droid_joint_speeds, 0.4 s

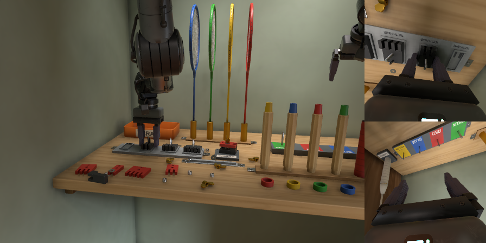R joints -2 18 0 123 -69 -79 88, 460 -256 268, 57 -8 -82, 16 99 2, 94. L joints 10 -3 17 73 33 -80 -49, 443 364 30, 0 0 -100, 0 100 0, 42. Torso joints 534. Base. Camera -450 80 318, 96 18 -22, 19 -98 1

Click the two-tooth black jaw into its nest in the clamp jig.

[0.00, 0.00, 0.00, 0.00, 0.00, 0.00, 0.00, 0.00, -0.04, 0.04, -0.07, 0.12, 0.05, -0.12, 0.01, 0.56, 0.000, 0.000, 0.000, 0.000]
